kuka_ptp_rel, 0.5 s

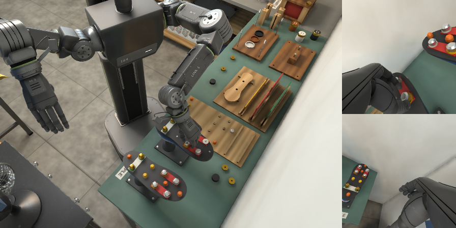R joints 6 122 24 100 -64 75 -158, 434 -369 476, 0 0 -100, 100 0 0, 81, tips 13 -10 103, 18 89 104, 3 90 105, -11 90 102, -24 88 86. L joints 113 4 -116 84 78 -72 99, 577 -36 207, 0 0 -100, -96 -26 0, 14, tips 13 -20 104, 13 -58 105, 5 -36 62, -9 -34 55, -18 -33 50. Torso joints 662. Base. Camera 891 -315 1015, -47 30 -83, 52 85 2

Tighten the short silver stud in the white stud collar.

R: PTP_REL {A1 -0.06, A2 0.02, A3 0.03, A4 -0.12, A5 0.04, A6 0.02, A7 -0.09}
L: PTP_REL {A1 -0.27, A2 -5.60, A3 -2.60, A4 -12.26, A5 6.46, A6 -5.79, A7 4.57}
